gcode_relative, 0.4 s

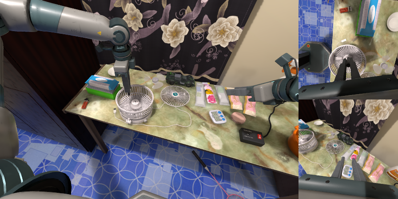R 617 -187 214, 58 41 -71, 57 -82 0, 30. L 553 262 161, 0 0 -100, 97 25 0, 14. Base. Head 17 48. Camera 130 23 614, 63 20 -75, 30 -95 0

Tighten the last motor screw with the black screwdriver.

T2 G91 G1 X0.0 Y-0.5 Z-2.0 A0.0 B0.0 C0.0 S0.3
